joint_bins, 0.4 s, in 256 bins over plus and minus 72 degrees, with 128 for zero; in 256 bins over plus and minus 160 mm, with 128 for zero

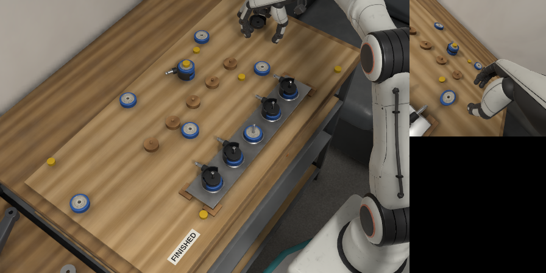R joints 36 33 75 19 66 -90, 683 -303 96, -1 1 -100, 94 34 -1, 63, tips 21 24 177, 34 108 178, 9 108 178, -14 57 94, -31 55 85. Torso joints 379. Base. Camera 5 650 1190, 40 -41 -82, -72 -69 -1

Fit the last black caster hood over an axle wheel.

127 151 91 116 127 158 117 128 128 128 128 128 128 128 128 128 128 128 128 128 128 128 128 128 128 128
